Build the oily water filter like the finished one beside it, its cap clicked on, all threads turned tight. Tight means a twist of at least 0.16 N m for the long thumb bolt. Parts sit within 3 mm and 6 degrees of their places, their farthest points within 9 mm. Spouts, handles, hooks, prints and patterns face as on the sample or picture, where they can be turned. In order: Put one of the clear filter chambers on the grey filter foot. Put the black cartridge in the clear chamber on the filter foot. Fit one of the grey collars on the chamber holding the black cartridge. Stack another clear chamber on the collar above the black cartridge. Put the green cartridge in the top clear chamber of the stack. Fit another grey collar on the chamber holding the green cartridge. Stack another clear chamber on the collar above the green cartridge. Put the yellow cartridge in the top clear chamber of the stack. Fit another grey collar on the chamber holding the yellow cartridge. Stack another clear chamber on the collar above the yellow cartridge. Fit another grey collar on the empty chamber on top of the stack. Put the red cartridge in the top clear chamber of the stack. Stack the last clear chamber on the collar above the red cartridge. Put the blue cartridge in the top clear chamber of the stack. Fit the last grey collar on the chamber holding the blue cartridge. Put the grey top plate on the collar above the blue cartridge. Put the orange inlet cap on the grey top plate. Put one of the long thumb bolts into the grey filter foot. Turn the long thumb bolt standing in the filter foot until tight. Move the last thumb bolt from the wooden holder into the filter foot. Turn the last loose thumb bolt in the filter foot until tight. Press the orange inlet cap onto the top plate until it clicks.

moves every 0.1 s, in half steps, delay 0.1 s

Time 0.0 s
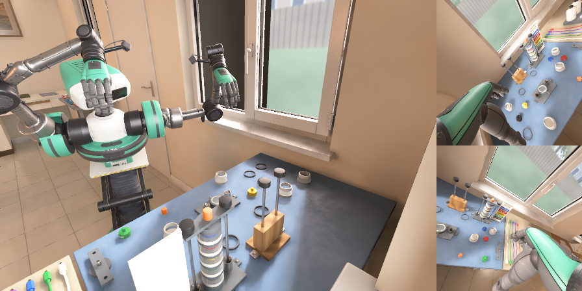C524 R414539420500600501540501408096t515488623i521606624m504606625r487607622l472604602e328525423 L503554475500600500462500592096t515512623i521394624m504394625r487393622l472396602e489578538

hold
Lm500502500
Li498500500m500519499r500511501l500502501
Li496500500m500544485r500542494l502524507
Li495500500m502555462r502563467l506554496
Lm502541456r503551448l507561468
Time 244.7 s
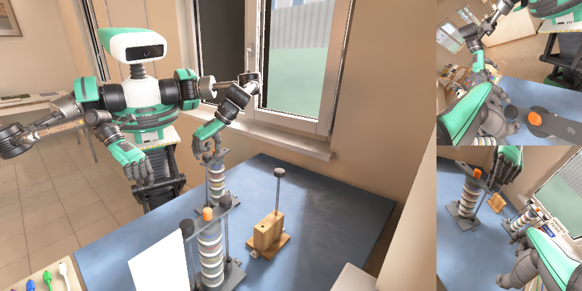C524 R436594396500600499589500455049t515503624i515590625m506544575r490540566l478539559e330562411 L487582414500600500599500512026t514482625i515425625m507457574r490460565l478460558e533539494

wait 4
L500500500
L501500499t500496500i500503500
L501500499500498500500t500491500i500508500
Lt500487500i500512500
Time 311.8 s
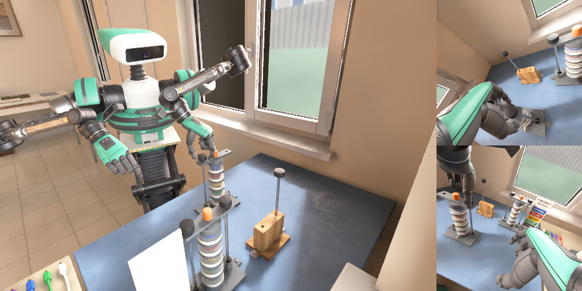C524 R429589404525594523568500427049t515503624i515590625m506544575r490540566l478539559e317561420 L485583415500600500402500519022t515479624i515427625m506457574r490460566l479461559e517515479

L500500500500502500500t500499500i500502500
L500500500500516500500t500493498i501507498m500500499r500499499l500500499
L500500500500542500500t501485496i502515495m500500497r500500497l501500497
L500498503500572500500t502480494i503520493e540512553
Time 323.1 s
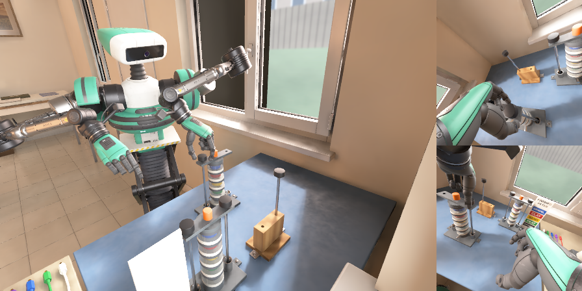C524 R429589404525594523568500427049t515503624i515590625m506544575r490540566l478539559e317560420 L485583415500600500402500519024t516480624i515426625m506457574r490460566l478461560e517515479

L500500500499502501500t500489500i501512500
L500500500499508501500t500499500i500502500
L500500500500532500500t501493498i502509497m500500498r500500498l500499498e519508521
L500500500500560500500t502485495i503517494m500500497r500500497l501500497
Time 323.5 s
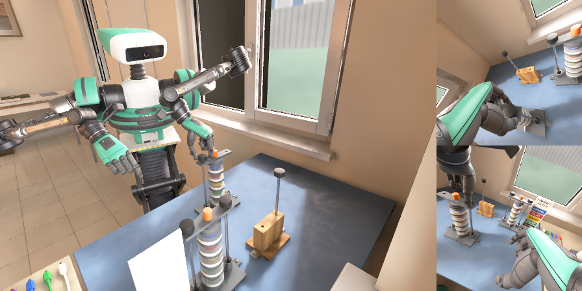C524 R429589404525594523568500427049t515503624i515590625m506544575r490540566l478539559e317560420 L485583415500600500402500520015t515474625i515432626m506457574r490460566l478461560e518516479

L499498501499590501500t501481494i503520493m500500497l501499497
L499496501499610501500t501480494i503521493m500500497r500500497l501499497
L499496501499622501500i503520494m500500497r500500497
L500496503497622500500m500500497l500500498e544534603
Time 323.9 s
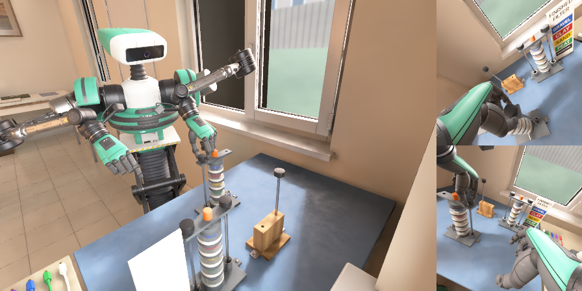C524 R429589404525594523568500427049t515503624i515590625m506544575r490540566l478539559e317561420 L485584415500600501430499571014t515473624i515433625m507457571r490460563l479460556e527518492

L500496503497610500500m500500497r500500497l500500498e524512583
L499496501496598501500e511502560
L500496500497592503500m500500497r500499497l500499498
L500494500499588501500
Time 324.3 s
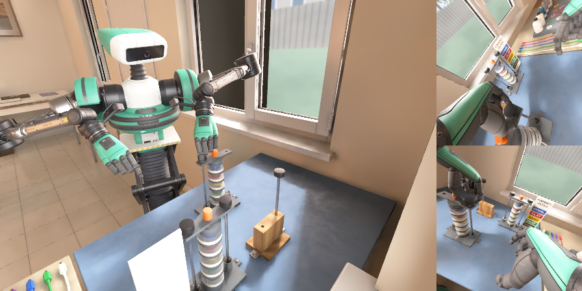C524 R429589403525594523568500427049t515503624i515590625m506544575r490540566l478539559e317561420 L485584415501600500502500600013t515473624i516432625m507457567r490460559l479460554e533522509

L501496499499588501500m500500497l500499498
L501496499499590501500m500499498r499499498
L501496499497594500500
L500498500499598499500
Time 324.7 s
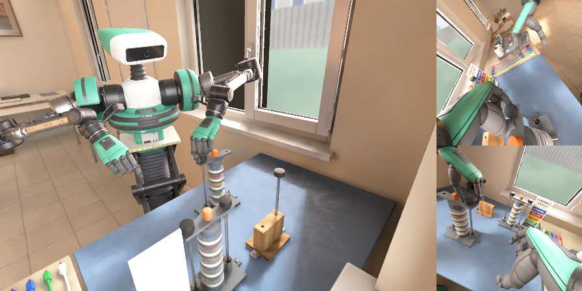C524 R429589404525594522568500427049t515503624i515590625m506544575r490540566l478539559e317561420 L485584415500600501561500579014t516473624i516432625m507456564r490459557l478459552e534527509

L500498500500606500500e481496425
L500498500500614500500
L500498500500622500500
L500500500500622500500
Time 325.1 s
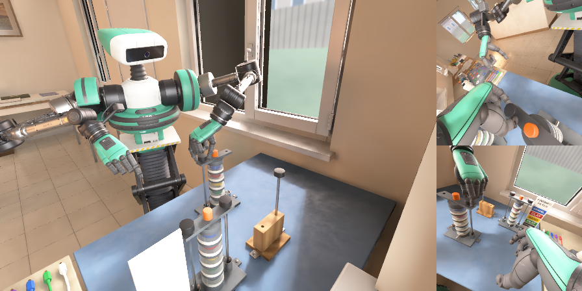C524 R429589404525594522568500427049t515503624i515590625m506544575r490540566l478539559e317561420 L485584415500600500599500517014t516473624i516432625m507456563r490458556l478459551e531528495

L500500500500608500500
L500500500501586499500t501485496i502517495m500499499r500499500
L501500501500552497500t500494499i500507499m500500499
Lt500501500i500499500m500501500r500501500
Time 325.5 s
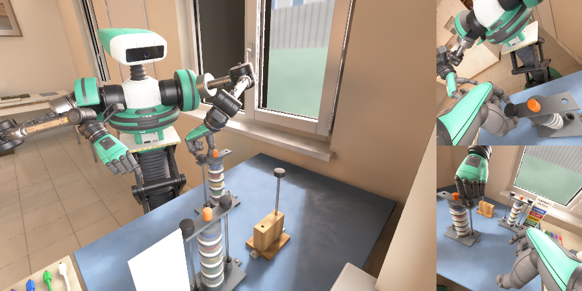C524 R429589404525594522568499427049t515503624i515590625m506544575r490540566l478539559e317561420 L485584415499600499584501446014t516473624i516432625m507455563r490458556l478459551e523530478

L501500501t499501500i500499500m500501501r500501500
L501500501503496497500t499502500i501498500
L501500501501472499500t499502500
L500500500501444499500t499505500i500496500m500500501r500500501l500500501
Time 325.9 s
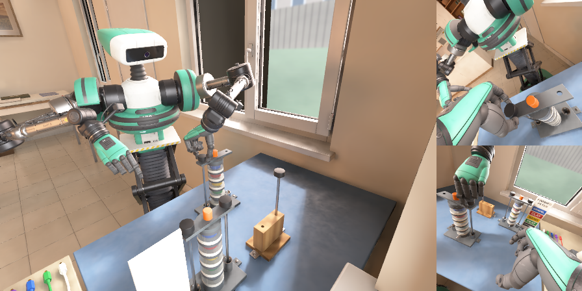C524 R429589404525594522568500427049t515503624i515590625m506544575r490540566l478539559e317561420 L485584415500600500579500439017t516475624i515430626m507456563r490459556l478459551e522530476

L501498501500414500500m500500505r500501504
L503496503500394500500m500500506l501502505
L503496503500384500500m500500506r500501507l500501504
L500496503500382500500m500500506r500500505l500501502
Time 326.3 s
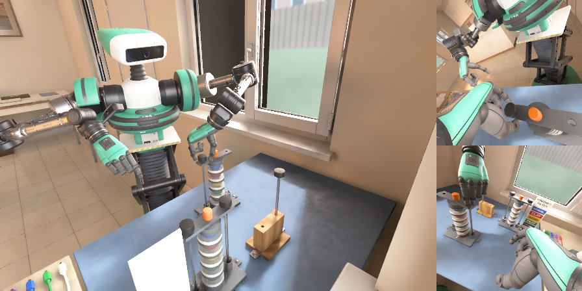C524 R429589403525594523568500427049t515503624i515590625m506544575r490540566l478539559e317561420 L485584415501600500599499490023t515479624i515426626m507456568r490460559l478459553e529528488

L499498501499386501500r500500504l500500502
L499498501499394501500r500500502
L499498501499404501500r500500502
L497496500500414500500m500500501l500500502e483440534
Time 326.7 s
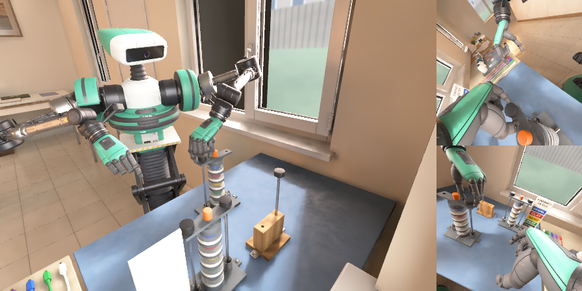C524 R429589404525594523568500427049t515503624i515590625m506544575r490540566l478539559e317561420 L485584415500600500576499565024t515480624i515426626m507456573r490460565l478460557e533524506

L496498501500420500500t500501501
L499498501500422500500
L498502504501422501500e458430492
L499500501503422500500l501501501e474462480
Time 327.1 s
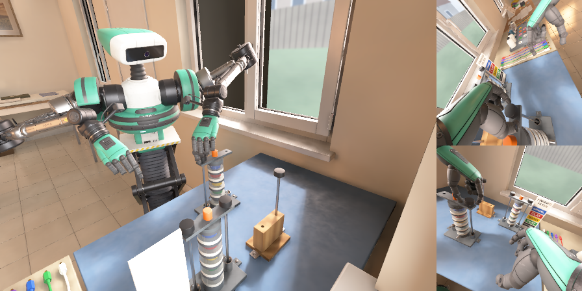C524 R429589404525594523568500427049t515503624i515590625m506544575r490540566l478539559e317561420 L485584415500600500527500596025t515481625i515426626m507456574r490460566l478460559e528510511

L499500499503414500500e486490464
L500500497501398499500e489504440
L500500497501394499500e490516423
L499500499499406499500e491526422
